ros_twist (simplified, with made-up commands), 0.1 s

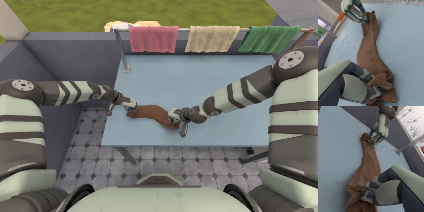R 427 -71 851, -1 0 -100, 69 72 0, 0, tips 13 32 106, 19 44 106, 6 45 106, -10 38 102. L 511 152 816, 1 0 -100, -17 99 0, 3, tips 13 -29 105, 18 -45 106, 5 -45 105, -11 -40 103. Base. Head 0 57. Camera 124 0 1477, 54 0 -84, 0 -100 0

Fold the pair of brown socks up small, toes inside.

right_twist: {linear: {x: 0.040, y: 0.052, z: 0.051}, angular: {x: 0.01, y: 0.01, z: 0.20}}
right_gripper: {position: 0.000}
right_thumb: {thumb_x: 0.000, thumb_y: 0.000, thumb_z: 0.000}
right_index: {index_x: 0.000, index_y: 0.000, index_z: 0.000}
right_middle: {middle_x: 0.000, middle_y: 0.000, middle_z: 0.000}
right_ring: {ring_x: 0.000, ring_y: 0.000, ring_z: 0.000}
left_twist: {linear: {x: 0.000, y: 0.000, z: 0.000}, angular: {x: 0.00, y: 0.00, z: 0.00}}
left_gripper: {position: 0.000}
left_thumb: {thumb_x: 0.000, thumb_y: 0.000, thumb_z: 0.000}
left_index: {index_x: 0.000, index_y: 0.000, index_z: 0.000}
left_middle: {middle_x: 0.000, middle_y: 0.000, middle_z: 0.000}
left_ring: {ring_x: 0.000, ring_y: 0.000, ring_z: 0.000}
cmd_vel: {linear: {x: 0.000, y: 0.000}, angular: {z: 0.00}}
head: {pan: 0.00, tilt: 0.00}
